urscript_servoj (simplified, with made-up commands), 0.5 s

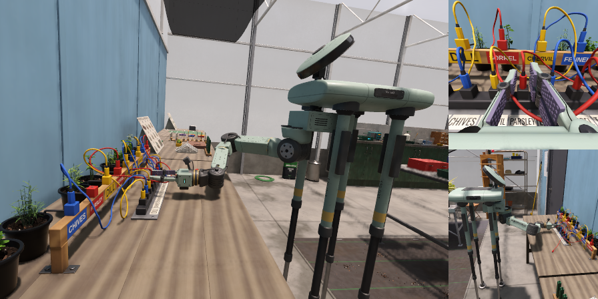R joints 52 89 -111 129 -16 -79 -76, 815 66 899, 100 0 -3, 0 -100 2, 22. Torso joints 614. Base. Camera 666 971 1174, -13 -98 -16, -99 12 8
servoj([0.9158, 1.5514, -1.9437, 2.2557, -0.2807, -1.3786, -1.3208])
rq_move(207)
set_torso([0.614])
set_base([0.000, 0.000, 0.0000])

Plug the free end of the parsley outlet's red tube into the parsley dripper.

servoj([0.9306, 1.5546, -1.9457, 2.2997, -0.2823, -1.4063, -1.3291])
